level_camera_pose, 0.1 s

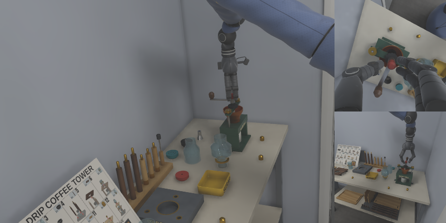R 213 596 1589, 1 100 0, -9 0 -100, 32, tips 0 -28 176, 15 26 178, -15 26 178. Base. Camera 1620, -5 37 93, 99 13 0
R553649647501600500491500400032t500500500i500500500m500500500 B500500500

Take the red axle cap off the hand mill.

R553649647501600500491500400023t500505500i500495500m500495500
